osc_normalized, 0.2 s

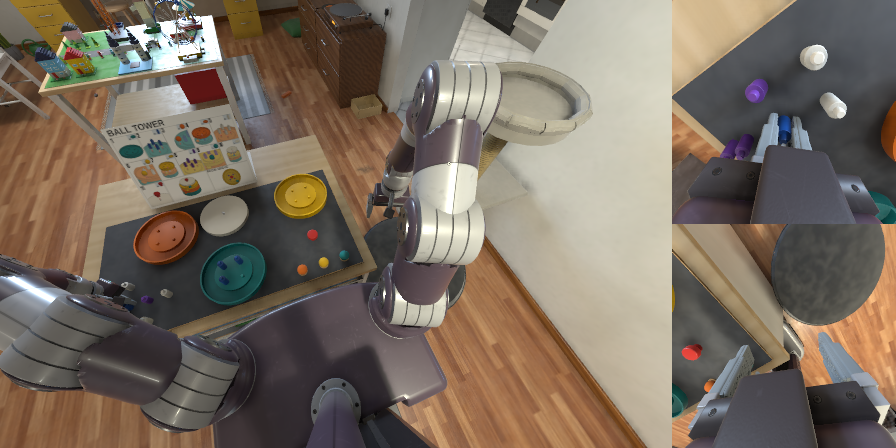R 345 -315 922, 0 0 -100, -41 -91 0, 94. L 372 531 805, 0 -1 -100, 75 -66 0, 19. Base. Camera 5 -22 1570, 48 -17 -86, -34 -94 0

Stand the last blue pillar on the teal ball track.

[0.000, 0.000, 0.000, 0.000, 0.000, 0.000, -1.00, 0.002, -0.001, 0.047, 0.000, 0.000, 0.000, 1.00, 0.000, 0.000, 0.000]
